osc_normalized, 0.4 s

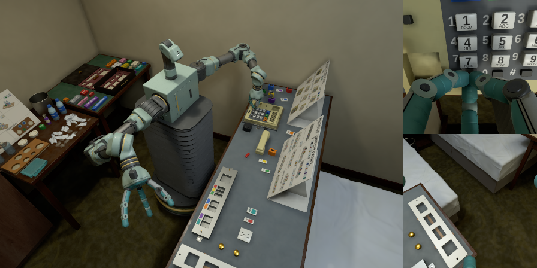R 485 -684 436, 76 -43 -49, -64 -63 -44, 142, tips 0 -82 147, 71 41 147, -71 41 147. L 373 377 58, 0 0 -100, 61 -79 -1, 0, tips 0 7 147, 7 -4 147, -7 -4 147. Base. Camera 876 -893 1182, -42 56 -71, 83 56 -6

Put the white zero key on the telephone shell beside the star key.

[-0.002, 0.003, 0.003, 0.000, 0.000, 0.000, -1.00, 0.000, 0.000, 0.000, 0.000, 0.000, 0.000, 0.000, 0.000, 0.000, -0.002, 0.002, 0.064, 0.000, 0.000, 0.000, 1.00, 0.000, -0.021, -0.009, -0.020, 0.013, -0.012, 0.019, 0.012, -0.012, 0.000, 0.000, 0.000]
